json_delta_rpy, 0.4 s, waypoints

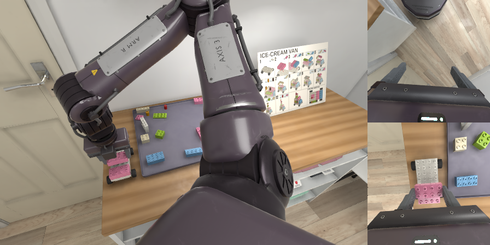R 434 -265 84, 13 -13 -98, -70 -71 0, 62. L 504 90 139, 0 0 -100, 0 100 0, 110. Base. Head -63 43. Camera 94 -74 545, 33 -65 -68, -89 -45 0

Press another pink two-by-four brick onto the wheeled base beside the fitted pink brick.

{"right": {"position": {"x": 0.6, "y": 2.7, "z": -0.8}, "rotation": {"roll": 0.1, "pitch": -0.1, "yaw": -0.6}, "grip": 0.48}, "left": {"position": {"x": 0.0, "y": -0.3, "z": 0.3}, "rotation": {"roll": -0.1, "pitch": -0.1, "yaw": 0.0}}, "base": {"forward": -0.1, "left": 0.0, "turn_left": 0.0}}
